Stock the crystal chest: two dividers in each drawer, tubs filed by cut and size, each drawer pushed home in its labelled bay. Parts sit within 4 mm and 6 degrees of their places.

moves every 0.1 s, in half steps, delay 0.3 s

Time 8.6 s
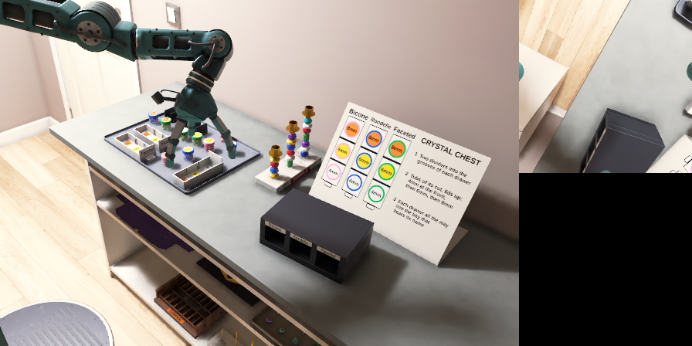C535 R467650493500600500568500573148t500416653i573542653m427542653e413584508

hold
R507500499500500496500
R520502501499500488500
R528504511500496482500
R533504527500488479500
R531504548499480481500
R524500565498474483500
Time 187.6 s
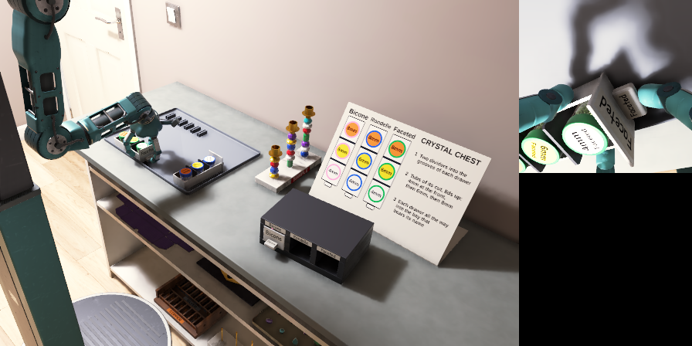C535 R411712584485598514476510403064t500460653i535520653m465520654e370657511

R498480499
R500460500
R502444496
R511434483501500498500
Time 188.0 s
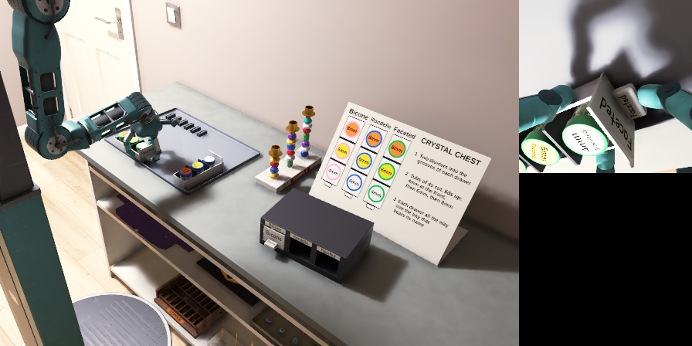C535 R411711584485598514476510403064t500460652i535520652m465520654e371657511

R523434467501502498500
R534450441
R542468418501504498500
R539480403501508498500
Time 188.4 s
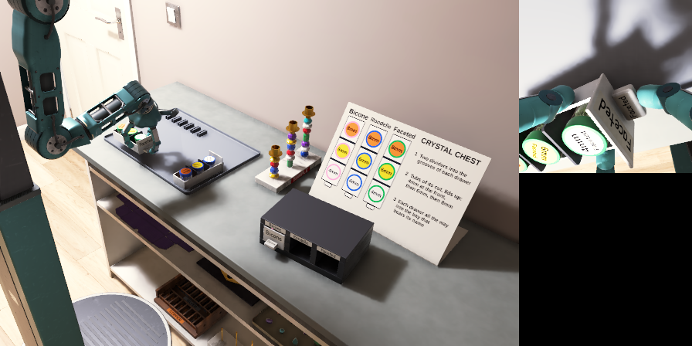C535 R413699582486598514476511403064t500461652i534520652m464521654e370657511

R530482398501510498500
R520486395501516498500
R512490393498522499500
R505492394497532501500
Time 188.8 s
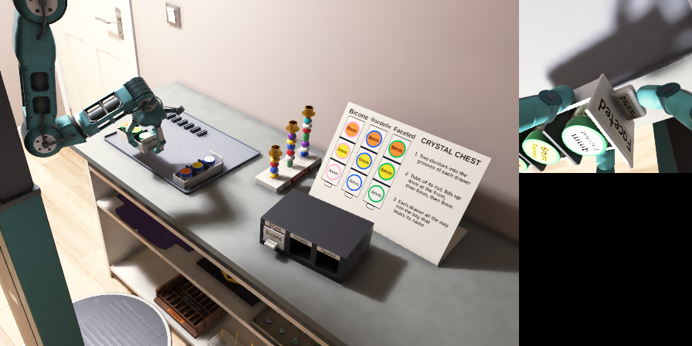C535 R420693567488598516473512404064t500461652i534520652m464521654e365656513

R501496394498538504500
R497500396498542504500
R495500404497542505500
R496500418498536504500
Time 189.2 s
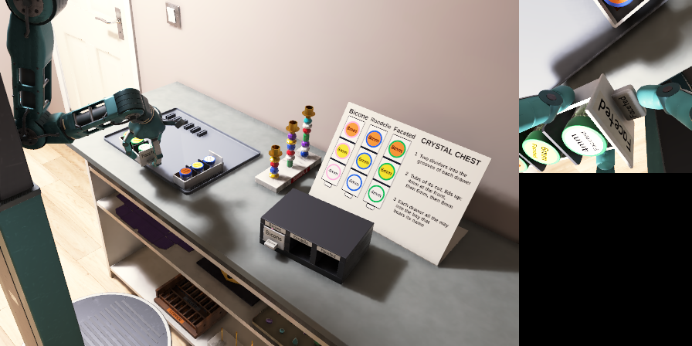C535 R423691545491598518459513410064t500461652i534520652m464521654e357655521

R498502436498526504500
R500502454498516504500
R499500472499510502500
R500500487
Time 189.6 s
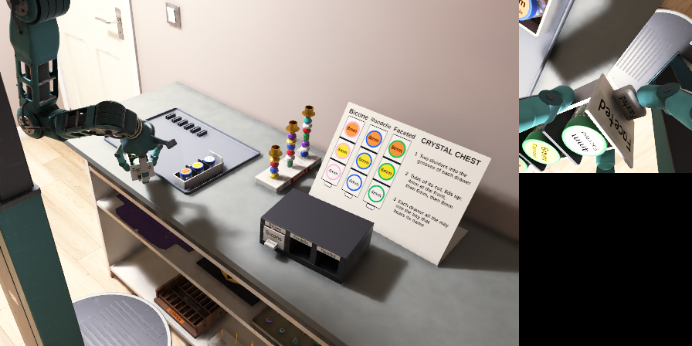C535 R422690526495598520435512425064t500461652i534520652m464521654e359654533

R500500496
hold
hold
B500500501
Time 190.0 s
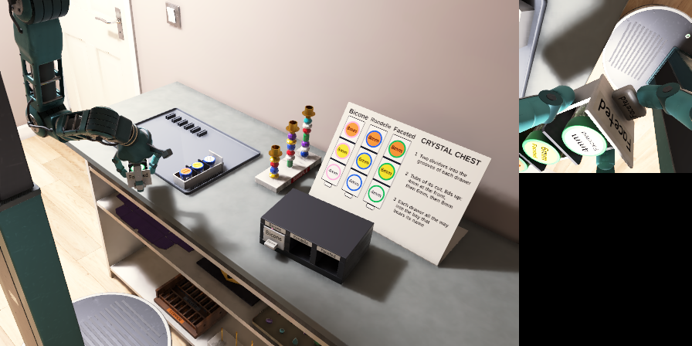C535 R422691519495598520428511431064t500461652i534520652m464521654e362655534

B500500506
B500500513
B500500521
B500500528
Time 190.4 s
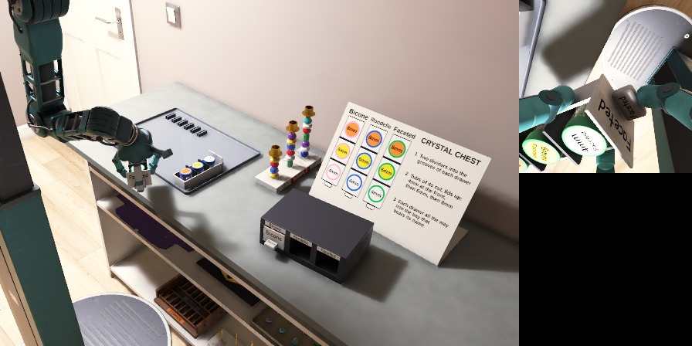C535 R422691519495598520428510431064t500461652i534520652m464521654e362655534

B500500535
B500500541
B500500547
B500500553
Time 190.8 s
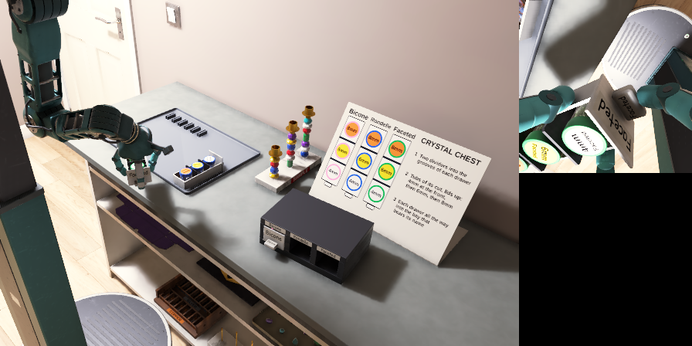C535 R421691523494598519433510426064t500461652i534520652m464521654e361655534

B500500558
B500500563
R499500501 B500500568
B500500573
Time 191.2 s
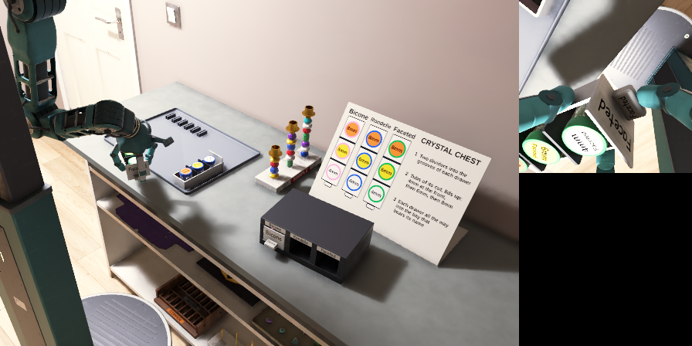C535 R418691531491598518446510417064t500461652i534520652m464521654e356655533

B500500577
R500498500 B500500580
B500500583
B500500585
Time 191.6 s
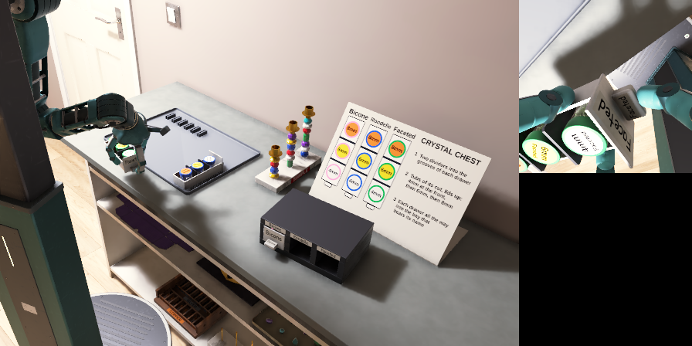C535 R412691540488598516462510408064t500461652i534520652m464521654e352655531

B500500586
B500500588
B500500589
B500500589
